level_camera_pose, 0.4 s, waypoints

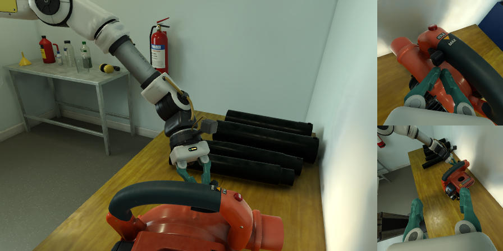R -325 52 163, 55 56 63, 80 -13 -59, 72. L 34 334 374, 32 61 -72, -91 -1 -41, 0. Camera 648, 1 46 89, 100 -2 0
R419513291555556563580487441072 L508584343532561428409499459000

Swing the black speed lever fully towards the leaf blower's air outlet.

L510581343533561428409500459000
